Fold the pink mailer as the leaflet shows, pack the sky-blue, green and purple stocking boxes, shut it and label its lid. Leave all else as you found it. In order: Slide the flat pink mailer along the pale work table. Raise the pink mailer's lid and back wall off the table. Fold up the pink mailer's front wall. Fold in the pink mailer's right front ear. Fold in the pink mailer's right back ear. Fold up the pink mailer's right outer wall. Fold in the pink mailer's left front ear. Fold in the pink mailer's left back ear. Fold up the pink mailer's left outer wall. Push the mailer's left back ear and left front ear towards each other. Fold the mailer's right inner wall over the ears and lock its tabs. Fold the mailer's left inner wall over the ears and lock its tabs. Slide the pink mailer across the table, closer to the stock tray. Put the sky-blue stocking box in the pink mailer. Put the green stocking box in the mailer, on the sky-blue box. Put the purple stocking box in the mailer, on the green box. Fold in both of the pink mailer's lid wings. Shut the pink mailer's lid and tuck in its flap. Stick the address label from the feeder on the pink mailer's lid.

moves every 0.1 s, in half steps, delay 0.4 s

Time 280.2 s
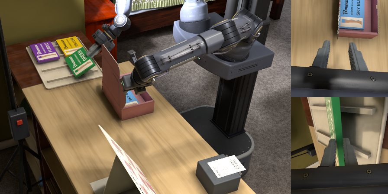C537 R437771683431564467558577528013e486677757 L490736568477580556592500539034e573675572

R502482501500500500497
R517458507e517466510
R536436509
R563434503503502495500
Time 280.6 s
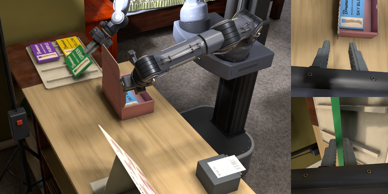C537 R435767682431564467558577528012e487674756 L490736568477580556592500539034e573675572

R584442490505502487500
R598454482507502483500
R602460478508502482500
R602464470508502482500
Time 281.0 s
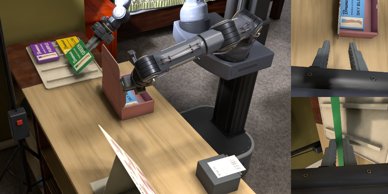C537 R440758683431565467559576528011e492663757 L490736568477580556592500539034e573675572

R593468458507502483500
R577480433e496488442
R557492413502500497500e472516429
R545500401e466528414
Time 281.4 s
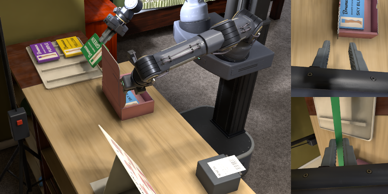C537 R462748679440575473569566531011e501647749 L490736568477580556592500539034e573675572

R543500396e471528405
R543500396e479530403
R543498396e486530403
R541500399e494530405
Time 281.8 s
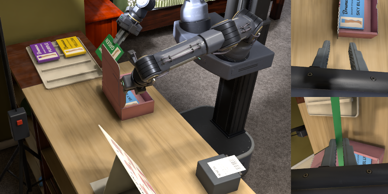C537 R474745665444579475572562532011e498647735 L490736568477580556592500539034e572676572

R540500396e501530404
R540500401e508532408
R538498409
R525498443
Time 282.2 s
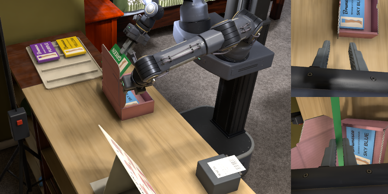C537 R483745643444579475572562532011e496653715 L490736568477580556592500539034e573675572

R509498480
hold
hold
hold
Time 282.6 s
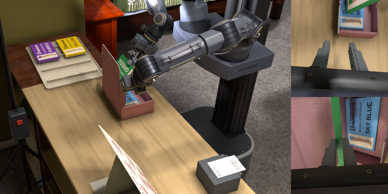C537 R491746623444579475572562532011e498659698 L490736568477580556592500539034e573675572

hold
hold
R500498504
hold
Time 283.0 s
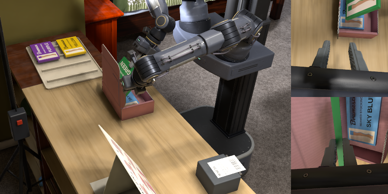C537 R492746622444579475572562532011e498659698 L490736568477580556592500539034e573675572

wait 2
R492528498
R483556493
R480566491
R483556493
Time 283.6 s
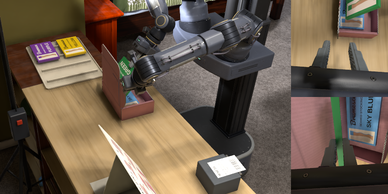C537 R491746622444579475572562532011e498659698 L490736568477580556592500539034e573675572

R489550496
R489542499500500500540
R496526500501500498540
R499512502501500498540
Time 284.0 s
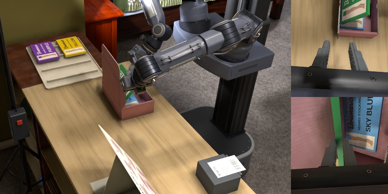C537 R488758620444579475572562532011e496666694 L490736568477580556592500539034e573675572

R501504503500500496540
R499502502501500494540
R496504500503500490530
R494508499504500489500
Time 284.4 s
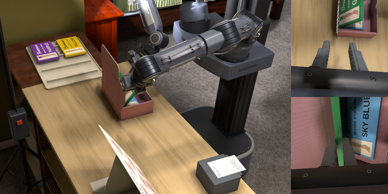C537 R487765619444579475572561533033e495671692 L490736568477580556592500539034e573675572

R496518500507500483500
R499526502509500480500
R502532504510500478500
R507536504508500477500e483538506
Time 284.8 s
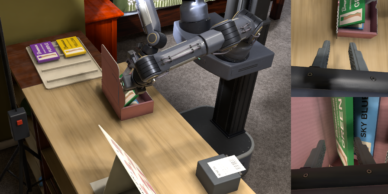C537 R486766619449583477576555534055e494672693 L490736568477580556592500539034e573675572

R509540505509500475500e482546504
R506542506511500476500
R504540505510498478500
R505536503507500479500
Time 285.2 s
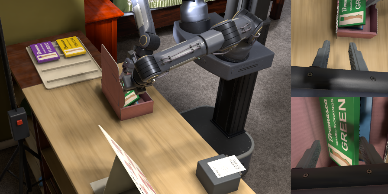C537 R486772619463591483583541537070e491677693 L490736568476580556592500539034e573675572

R509522505504500489500
R511508509502500497500
hold
hold
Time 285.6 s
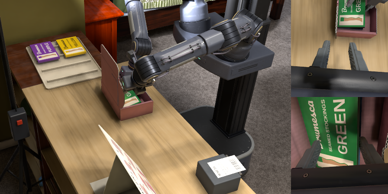C537 R487781619479597490589523540070e489686693 L490736568477580556592500539034e573675572

hold
R509454505500500500497
R512416516499500502500
R492418542496500507500
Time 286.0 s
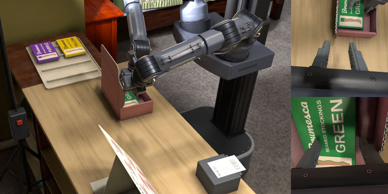C537 R488782620480598491589522540070e489687693 L490736568477580556592500539034e573675572

R467450571495500513500
R447476585496500511497
R441490588498498508500
R437496591497498505497e486486586
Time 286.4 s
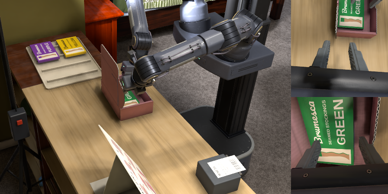C537 R489770624478597490588524540067e489677699 L491736568476580556592500539034e573675572

R436496592497498505500e489490588
R439496592499500506497e496486583
R438494589498500508500e502484577
R433494586498500508497e505488576
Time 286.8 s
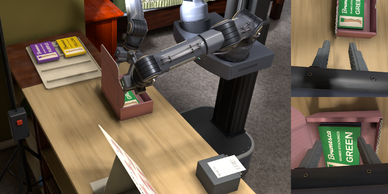C537 R476767642472595487586531540061e486670716 L490736568477580556592500539034e573675572

R429496584499500506500
R424498581499500506497
R421498575496498507500
R420500572495498509497
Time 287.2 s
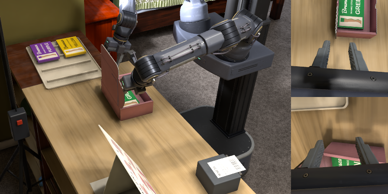C537 R463766660467593485584536540055e486667733 L490736568477580556592500539034e573675572

R416500574495500509500
R417500573496500511497
R419500574494500515500e506518550
R420498572490500517497e506520550
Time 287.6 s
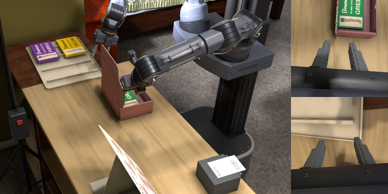C537 R444766678462591482582542540049e488666747 L490736568477580556592500539034e573675572

R420498572490500517500e507522545
R416498574491500520497e506524542
R418498571490500522500e505530540
R418496571489500524497
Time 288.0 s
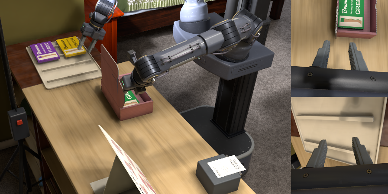C537 R428766691454586478578550538043e489669757 L490736568477580556592500539034e573675572

R422496568489500524500
R452498544492500514497
R484498516497500505500
R499496502499500502496
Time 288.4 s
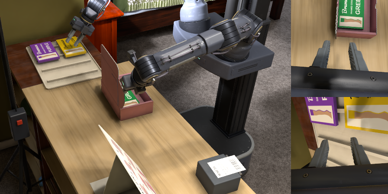C537 R411766706442577472569564533037e491674766 L490736568477580556592500539034e573676572

hold
R499502502500500500505e497508501
R482516508503500495500e489530499
R463532516506500490500
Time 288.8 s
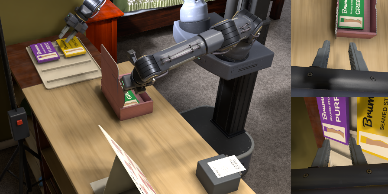C537 R404766711437572469565570531030e491677768 L490736568477580556592500539034e573675572

R451542518507500488500
R451546518507500488500
R454546513506500490500
R462544502
